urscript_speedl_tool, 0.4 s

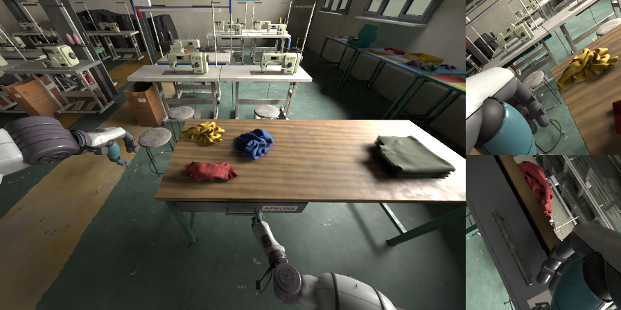R 136 732 279, 21 74 64, -49 -49 72, 33, tips 22 31 153, 30 85 155, 6 85 154. L -391 416 413, 0 98 17, 1 17 -98, 40, tips 21 -28 153, 29 -88 154, 5 -89 154. Base. Head 0 45. Camera 1472, 0 71 71, 100 0 0

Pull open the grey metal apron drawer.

speedl(in_tool([0.048, 0.060, -0.030, -0.12, 0.15, 0.64]), a=5) # right
rq_move(183) # right
set_thumb([0.000, 0.000, 0.000]) # right
set_index([0.000, 0.000, 0.000]) # right
set_middle([0.000, 0.000, 0.000]) # right
speedl(in_tool([0.000, 0.000, 0.000, 0.00, 0.00, 0.00]), a=5) # left
rq_move(168) # left
set_thumb([0.000, 0.000, 0.000]) # left
set_index([0.000, 0.000, 0.000]) # left
set_middle([0.000, 0.000, 0.000]) # left
set_base([0.000, 0.000, 0.000])
set_head([0.00, 0.00])
